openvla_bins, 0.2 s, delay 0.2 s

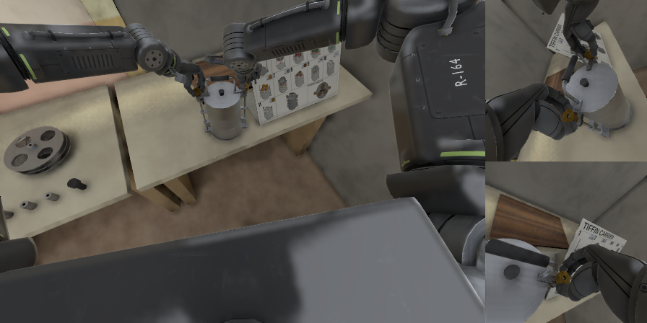R 7 -248 585, -1 46 89, 31 -84 44, 17, tips 11 25 104, 20 55 105, 5 56 105, -8 34 50, -17 33 45. L -149 -228 575, -1 46 89, -53 75 -39, 17, tips 13 -25 104, 20 -55 105, 5 -54 105, -8 -33 50, -17 -33 45. Base. Camera 616, 0 -46 -89

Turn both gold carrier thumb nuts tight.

128 128 128 128 128 128 8 128 128 128 128 128 128 128 128 128 128 128 128 128 128 128 128 128 128 128 128 128 9 128 128 128 128 128 128 128 128 128 128 128 128 128 127 127 128 128 128
